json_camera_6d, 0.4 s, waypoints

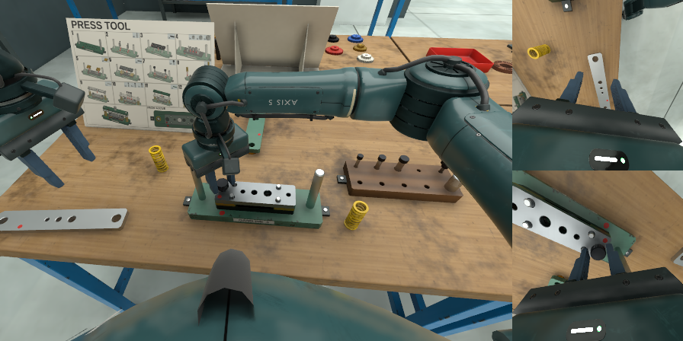R -71 26 506, 0 67 74, -81 44 -40, 31. L -302 -7 390, 0 67 75, -38 69 -62, 52. Base. Head -5 48. Camera 1325, 0 -67 -74
{"right": {"position": [-0.071, 0.026, 0.506], "rotation": [0.593, 0.600, -0.537, -0.805, 0.439, -0.399], "gripper": 0.031}, "left": {"position": [-0.302, -0.007, 0.390], "rotation": [0.923, 0.286, -0.256, -0.384, 0.688, -0.615], "gripper": 0.052}, "base": [0.000, 0.000, 0.000], "head": [-0.087, 0.837]}

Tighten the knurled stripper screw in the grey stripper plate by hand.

{"right": {"position": [-0.071, 0.026, 0.506], "rotation": [0.739, 0.503, -0.449, -0.674, 0.547, -0.497], "gripper": 0.031}, "left": {"position": [-0.302, -0.007, 0.389], "rotation": [0.923, 0.286, -0.256, -0.384, 0.688, -0.615], "gripper": 0.052}, "base": [0.000, 0.000, -0.001], "head": [-0.088, 0.837]}
